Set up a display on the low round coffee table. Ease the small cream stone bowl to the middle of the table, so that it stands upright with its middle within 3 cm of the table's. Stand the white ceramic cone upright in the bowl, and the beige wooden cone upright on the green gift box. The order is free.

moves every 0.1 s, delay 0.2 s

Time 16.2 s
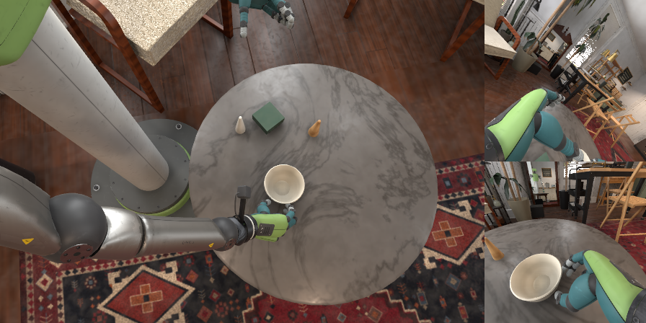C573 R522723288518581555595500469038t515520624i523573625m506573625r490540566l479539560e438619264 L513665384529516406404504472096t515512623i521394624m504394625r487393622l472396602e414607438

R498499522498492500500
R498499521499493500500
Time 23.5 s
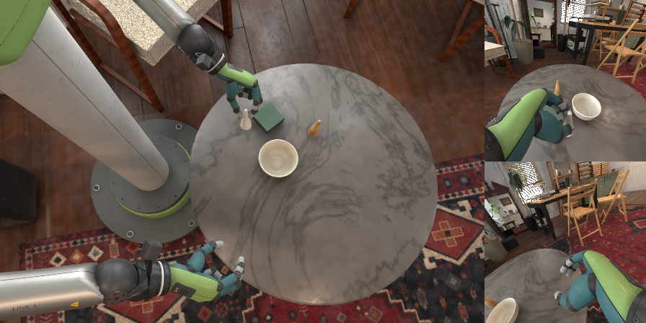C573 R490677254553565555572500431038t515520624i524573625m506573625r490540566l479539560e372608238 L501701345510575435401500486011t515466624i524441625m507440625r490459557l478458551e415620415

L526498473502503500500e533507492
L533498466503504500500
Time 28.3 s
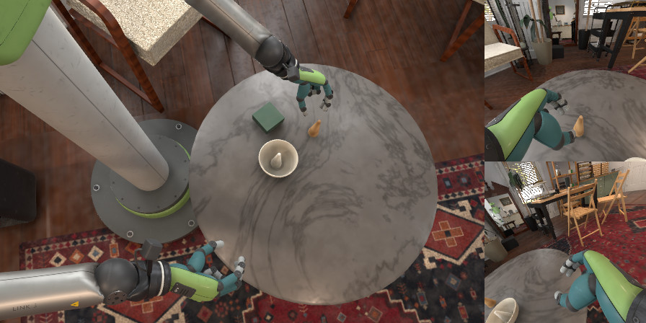C573 R490677254553565555572500431038t515520624i524573625m506573625r490540566l479539560e372608238 L549713352519583447406500466036t515478624i524428625m506428625r490460566l478460559e454623395

L506517487t501493499i499502500m500502500r500500498l501500499
L503514488t500499500m500501500r500499500l501500500
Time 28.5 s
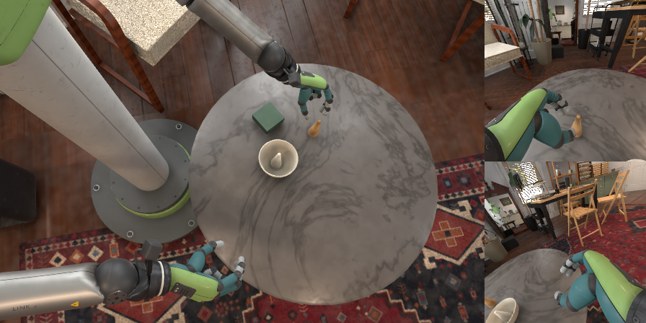C573 R490677254553565555572500431038t515520624i524573625m506573625r490540566l479539560e372608238 L551716350519583448406500466031t515476624i524431625m506430625r490460566l478460559e458622388

L501509490t500496499i500504499m500503499r500500499l500500499
L500504494t500502500i501500500m500501500r500500501l500500501
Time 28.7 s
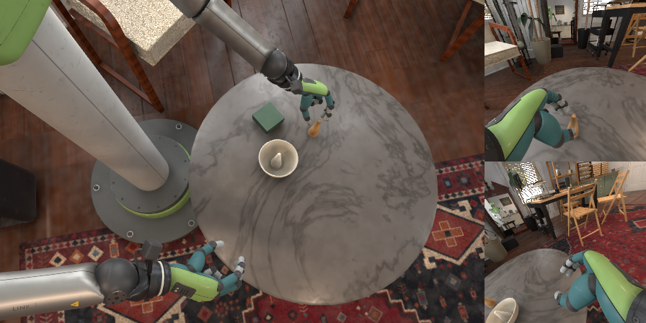C573 R490677254553565555572500431038t515520624i524573625m506573625r490540566l479539560e372608238 L552719347519583447406500466026t515473624i523432625m506431625r490460565l479460559e463620380

Li500499500
Lt500503501
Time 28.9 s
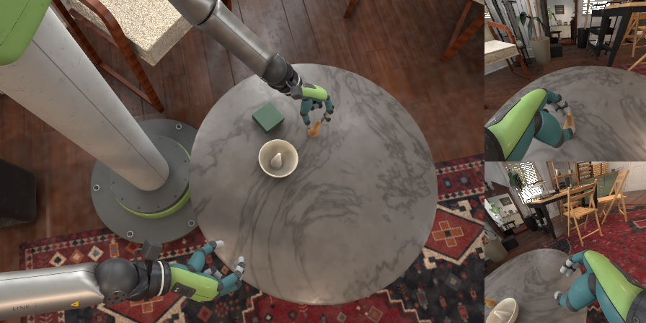C573 R490677254553565555572500431038t515520624i524573625m506573625r490540566l479539560e372608238 L552720346519583447406500466025t515472624i524433625m506432624r490460565l479460559e465619377

Lt500499500i500502500m500502500
Lt500493500i500508500m500507500
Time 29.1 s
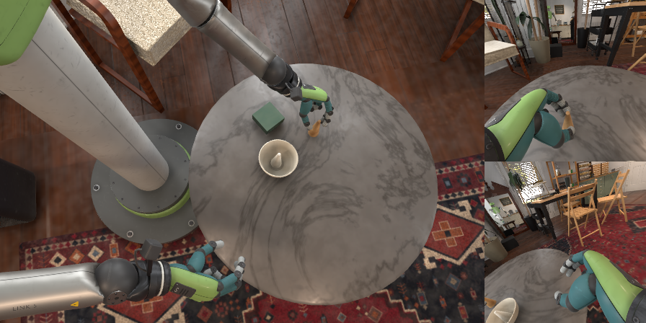C573 R490677254553565555572500431038t515520624i524573625m506573625r490540566l479539560e372608238 L552720346519583448406500466028t515475624i523432625m506432625r490460566l479461559e465619377

Lt500498500i500501500m501500500
Lt500494499i500502499m500502499r500500499l500500499
Lt500498500i500504500m500503500r500500501l500501500
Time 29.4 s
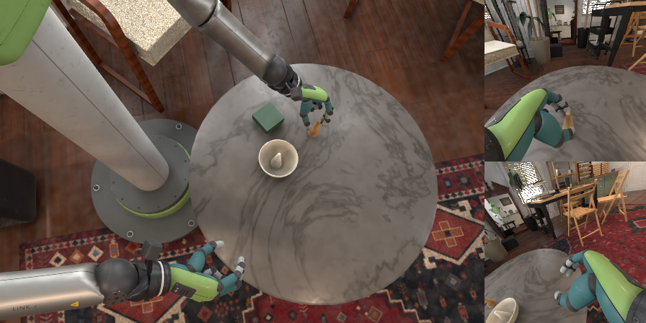C573 R490677254553565555572500431038t515520624i524573625m506573625r490540566l479539560e372608238 L552720346519583448406500466020t515471624i524436625m506436625r490460566l479461559e465619377

Lt500497500i500504500r500500501
Lt500498501i500503501l500500501
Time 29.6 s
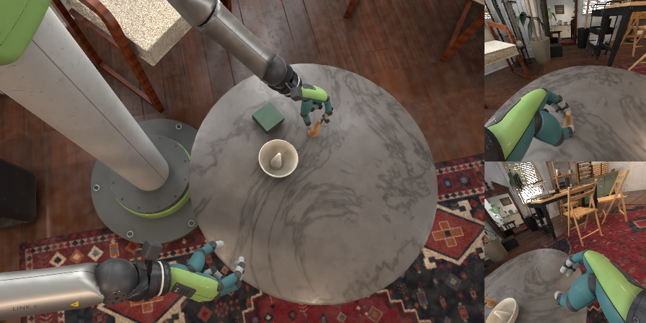C573 R490677254553565555572500431038t515520624i524573625m506573625r490540566l479539560e372608238 L552720346519583448406500466019t515469624i524436625m506435624r490460566l479461559e465619377

Lt500497500i500503500m500504500
Lt499500500i500501500m500501500r500500499
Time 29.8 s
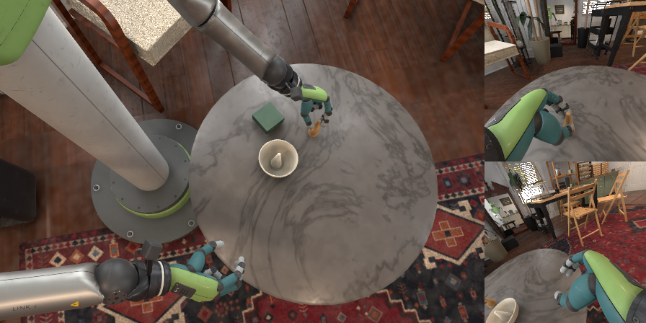C573 R490677254553565555572500431038t515520624i524573625m506573625r490540566l479539560e372608238 L552720346519583448406500466014t515468624i524439625m506438625r490460567l479461559e465619377

Lt500496498i499503499m500502499r500500498l501500499
L500499501t501493498i499503499m500503499r500500497l501500497
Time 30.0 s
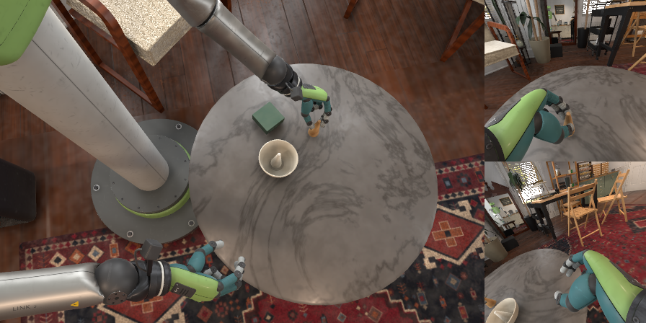C573 R490677254553565555572500431038t515520624i524573625m506573625r490540566l479539560e372608238 L552720346519583448406500466012t515467624i524440626m506440625r490460567l478461560e465619377

L501496502r500500497
L501492501i500503499m500503499r500500497l501500497
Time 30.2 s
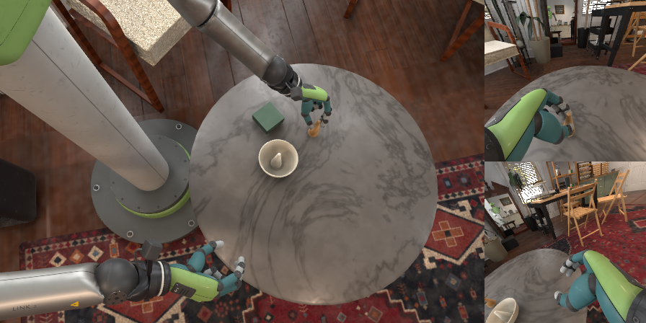C573 R490677254553565555572500431038t515520624i524573625m506573625r490540566l479539560e372608238 L552720346519583448406500466012t515467624i523440625m506440625r490460565l479461559e464619378

L500486500i500504499r500500497
L499481500m500503499r500500497l500500498
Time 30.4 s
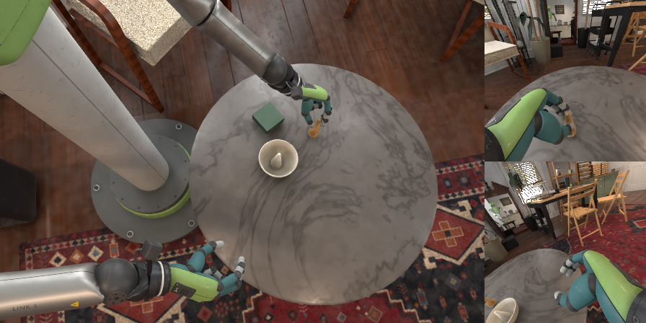C573 R490677254553565555572500431038t515520624i524573625m506573625r490540566l479539560e372608238 L552719346519583448406500466011t515466624i523440625m506440625r490460563l479461557e462620380

L494480500r500500497l500500498
L489480501
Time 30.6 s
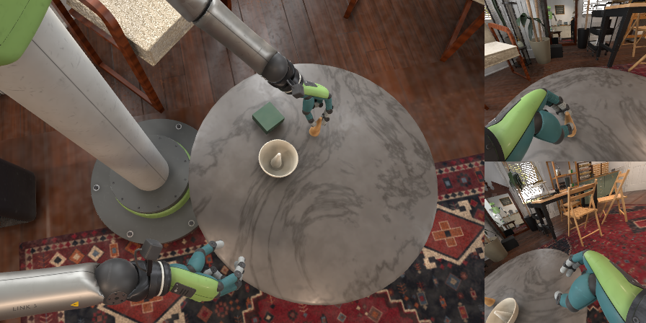C573 R490677254553565555572500431038t515520624i524573625m506573625r490540566l479539560e372608238 L552715346519583448406500466010t515466624i524441625m506440625r490460562l479461556e458622387

L487487502t500493499i499504499m500503499r500499498l500499498
L489495503
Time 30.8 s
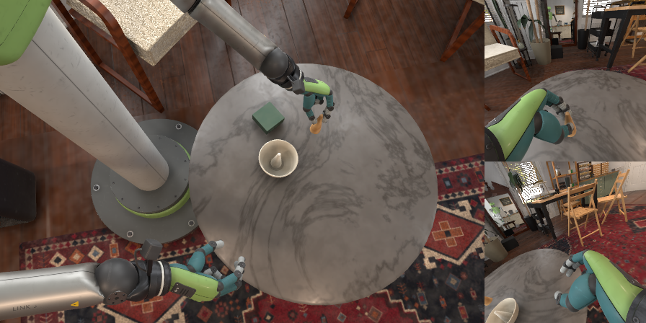C573 R490677254553565555572500431038t515520624i524573625m506573625r490540566l479539560e372608238 L550711346519583448406500466010t515466624i524441625m506441625r490460560l479461554e453623393

L494499502
Lt501493498m499504499r499499498l500499499
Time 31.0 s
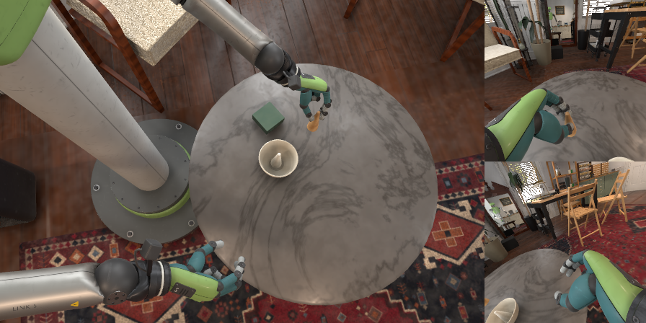C573 R490677254553565555572500431038t515520624i524573625m506573625r490540566l479539560e372608238 L547709347519583448406500466010t515466624i524441625m507440625r491460559l479460553e450624395

hold
L500500500
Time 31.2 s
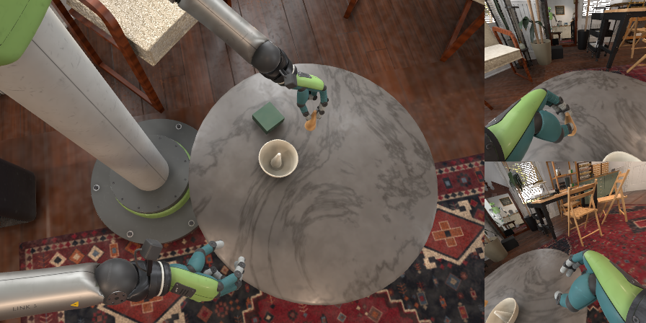C573 R490677254553565555572500431038t515520624i524573625m506573625r490540566l479539560e372608238 L546709347519583448406500466010t515466625i524441626m507440625r490459558l479460553e450624396

L499500501t501494498r500499500
L492499503m500503498
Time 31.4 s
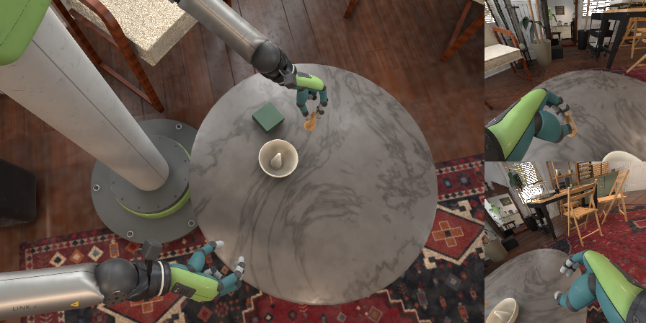C573 R490677254553565555572500431038t515520624i524573625m506573625r490540566l479539560e372608238 L546709347519583448406500466010t515466624i524441626m506441626r490459557l478459552e450624396

L482499505502500501500
L471499509503500501500t501493498e474502516
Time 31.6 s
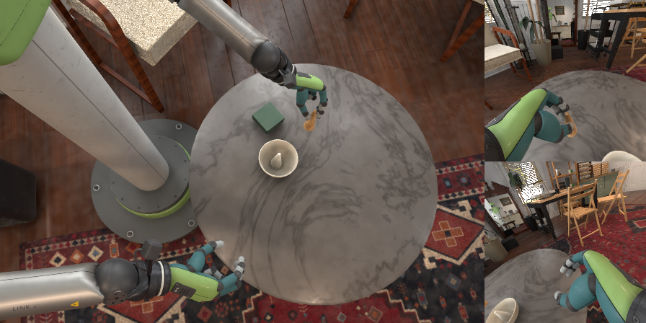C573 R490677254553565555572500431038t515520624i524573625m506573625r490540566l479539560e372608238 L546708348519583448406500466010t515466624i524441626m506441626r490458557l478459552e448624397

L463498511504501501500e467501520
L462499512504501502500
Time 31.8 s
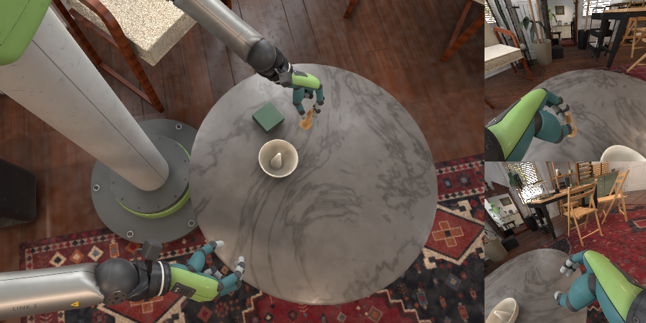C573 R490677254553565555572500431038t515520624i524573625m506573625r490540566l479539560e372608238 L541708349519584449406500466010t515466624i524441626m506441625r490458557l478459552e443624400

L465499510504501502500r500499499
L470501509503501501500
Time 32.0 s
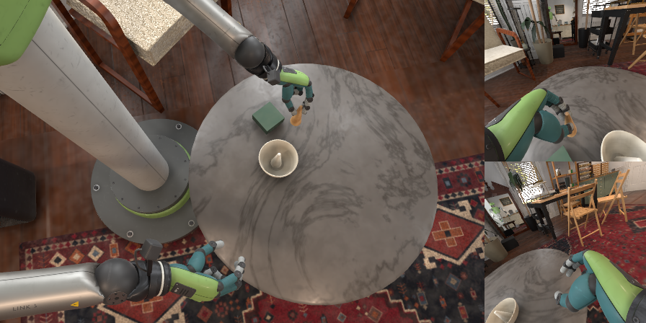C573 R490677254553565555572500431038t515520624i524573625m506573625r490540566l479539560e372608238 L532708352517586452406500467010t515466624i524441626m506441625r490458557l478459552e435624404

L475503508
L481507506501501500500
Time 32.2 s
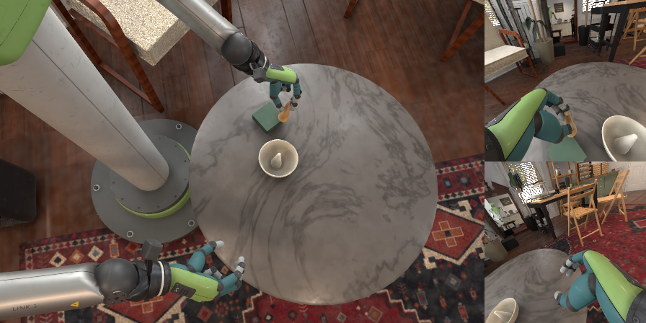C573 R490677254553565555572500431038t515520624i524573625m506573625r490540566l479539560e372608238 L525708354516588455406500467010t515466624i524441626m506441625r490457557l478459552e429624406

L487510504
L493510501
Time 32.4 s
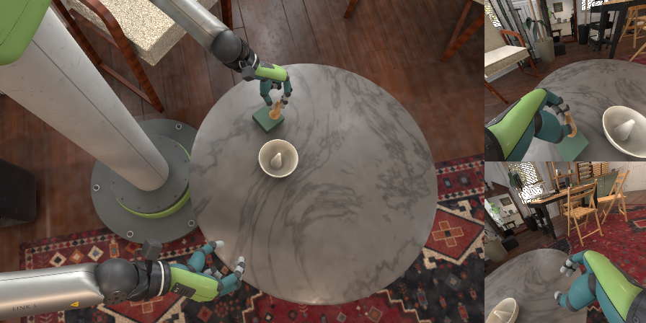C573 R490677254553565555572500431038t515520624i524573625m506573625r490540566l479539560e372608238 L520709356516588455405500467010t515466624i524441626m506441625r490457557l478459552e425623406

L497508500t501495498i499503499
L500504500t500498500i500501500m500501500
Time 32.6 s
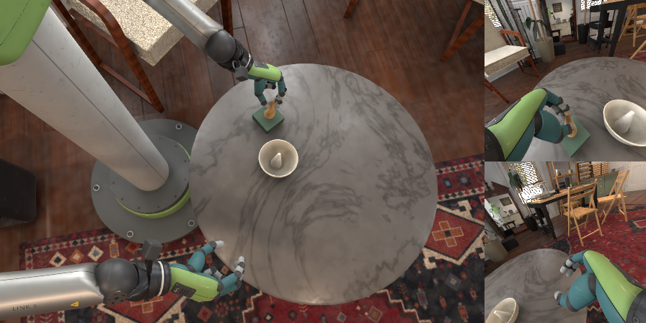C573 R490677254553565555572500431038t515520624i524573625m506573625r490540566l479539560e372608238 L518711357515588455405500468010t515466624i524441626m506441625r490457557l478459552e424624405

Lt500501500i500499500m500499500
Lt500501500i500498500m500498500
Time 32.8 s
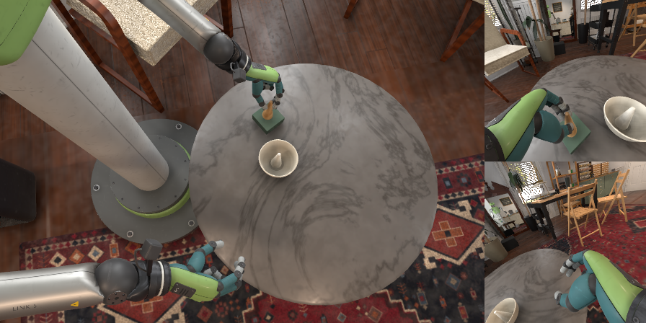C573 R490677254553565555572500431038t515520624i524573625m506573625r490540566l479539560e372608238 L517712357516588455405500468010t515466624i524441626m506441625r490457557l478459552e424624404

Lt500502500i500498500m500497500
Lt500502500i500497500m500497500
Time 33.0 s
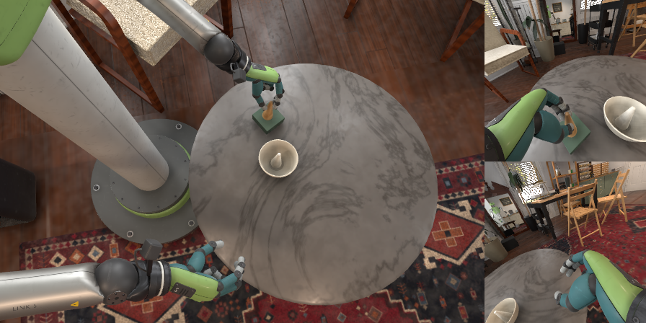C573 R490677254553565555572500431038t515520624i524573625m506573625r490540566l479539560e372608238 L517712357516588455405500468012t515467624i524440626m506441625r490457557l478459552e424624404

Lt500505500i500494500m500494500r500501501l500500501
Lt500507500i500493500m500494500r500502503
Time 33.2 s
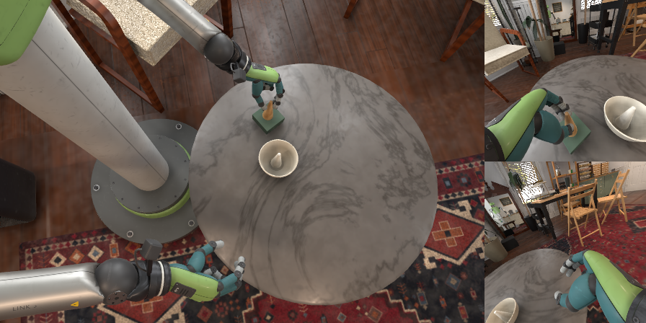C573 R490677254553565555572500431038t515520624i524573625m506573625r490540566l479539560e372608238 L517713357515588455405500468014t515468624i524439626m506439625r490457557l478459552e424624404

Lm500495500r500503504l501503503
Lt500503500r500501506l501502505
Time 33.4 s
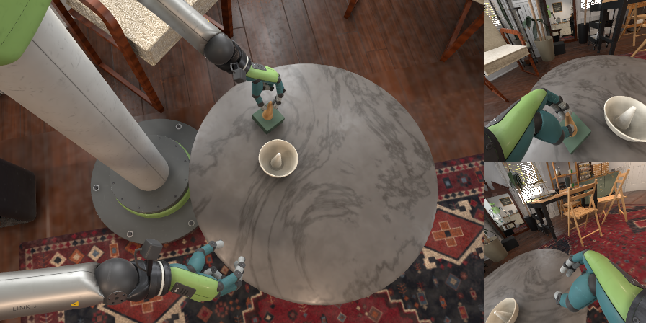C573 R490677254553565555572500431038t515520624i524573625m506573625r490540566l479539560e372608238 L517713357515588455405500468021t515471624i524435626m506435625r490458557l478459552e424624404

hold
Lr500499503
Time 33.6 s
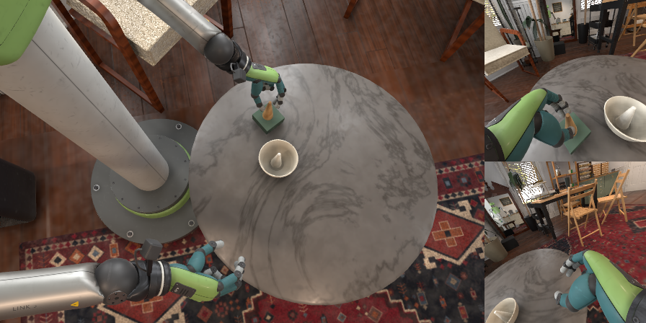C573 R490677254553565555572500431038t515520624i524573625m506573625r490540566l479539560e372608238 L517713357515588455405500468028t515475624i524432626m506432625r490460560l479461554e424624404

Lr500500502l500500502
Lr500500502
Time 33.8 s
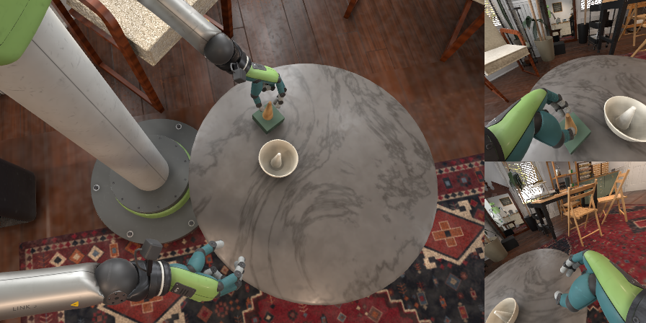C573 R490677254553565555572500431038t515520624i524573625m506573625r490540566l479539560e372608238 L517713357515588455405500468028t515475624i524432626m506432625r490459564l479461558e424624404

hold
Lr500500501l500500501
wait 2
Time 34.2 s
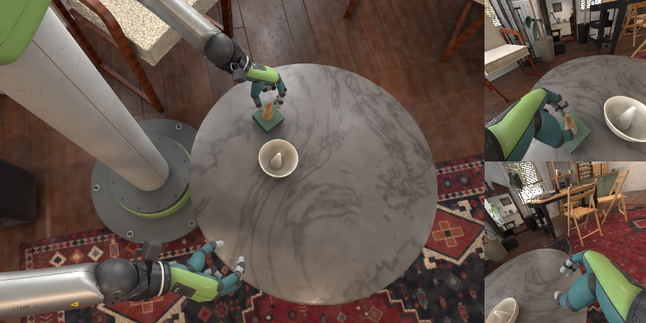C573 R490677254553565555572500431038t515520624i524573625m506573625r490540566l479539560e372608238 L517713357516588455405500468029t515475624i524432626m506432625r490460566l478461559e424624404

L499492504t500505500i500495500m500494501
L496484510499500500500t500511500i500489500m500489501
L491475517495500498500t500515500i500485500m500485500
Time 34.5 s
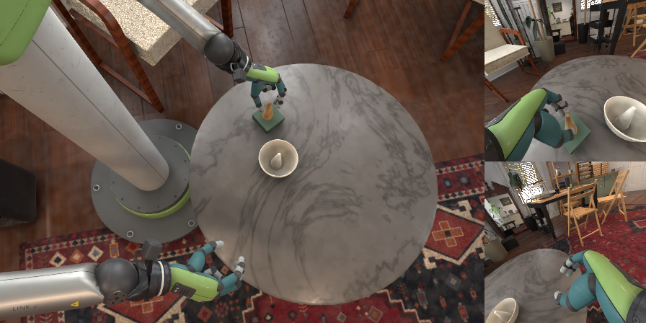C573 R490677254553565555572500431038t515520624i524573625m506573625r490540566l479539560e372608238 L517711358516588456405500468031t515476624i524430626m506431625r490460566l478461560e424623406

L486468522490500497500
L482465525487500496500
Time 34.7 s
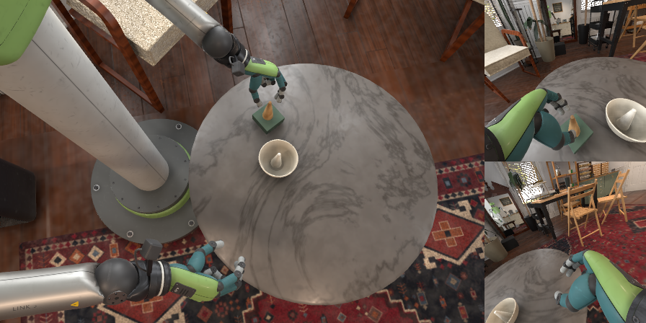C573 R490677254553565555572500431038t515520624i524573625m506573625r490540566l479539560e372608238 L516706361516587453405500468049t515485625i524421626m506421626r490460566l478461560e421621412

L479466525487500495500
L477468524487500495500
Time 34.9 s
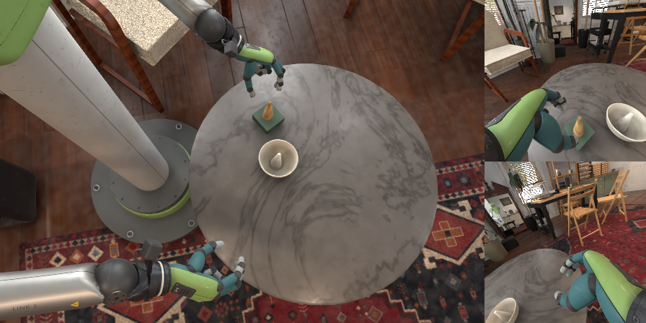C573 R490677254553565555572500431038t515520624i524573625m506573625r490540566l479539560e372608238 L512698366519582445405500468059t515490624i524416626m506416625r490460566l478461560e415617421

L477471521488500496500
L482479516491500497500
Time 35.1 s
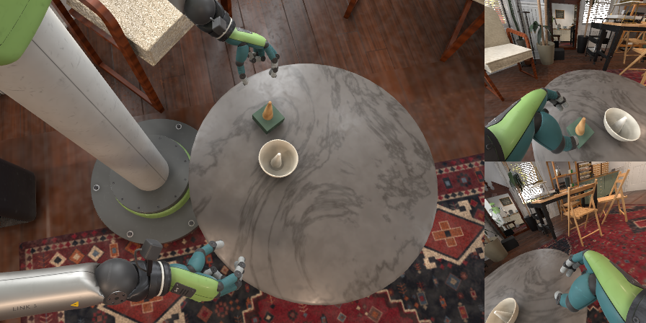C573 R490677254553564555572500431038t515520624i524573625m506573625r490540566l479539560e372608238 L507691371522575438405500468060t515491624i524416626m506416625r490460566l478461560e409612428

L489487510494500498500
L495494505496500499500
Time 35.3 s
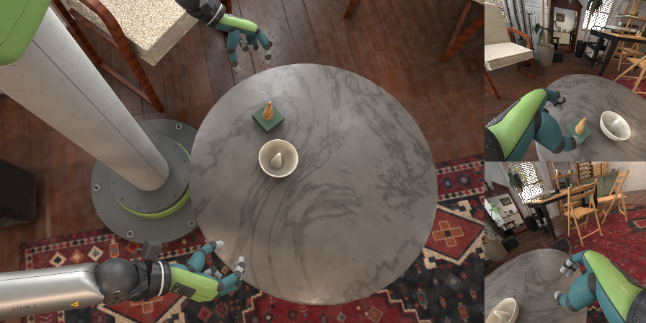C573 R490677254553565555572500431038t515520624i524573625m506573625r490540566l479539560e372608238 L503686375523571433405500468060t515491624i524416626m506416625r490460566l478461560e404608432

hold
hold
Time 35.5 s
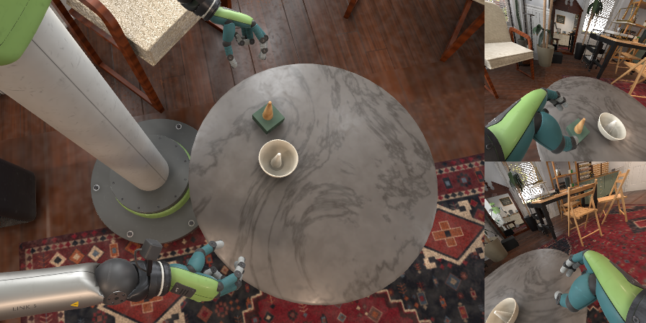C573 R490677254553565555572500431038t515520624i524573625m506573625r490540566l479539560e372608238 L502684376524568431405500468060t515491624i524416626m506416625r490460566l478461560e403607433

hold
hold
